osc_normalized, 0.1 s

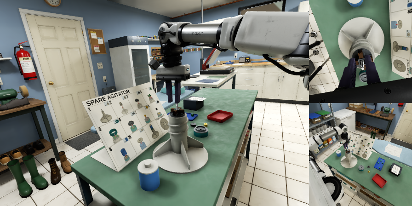R 564 361 249, 0 1 -100, 94 35 1, 19. Base. Camera 155 719 403, 80 -53 -29, -57 -81 -9

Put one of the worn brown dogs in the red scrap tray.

[0.003, 0.004, -0.049, -0.001, 0.001, -0.014, 0.65, 0.000, 0.000, 0.000]
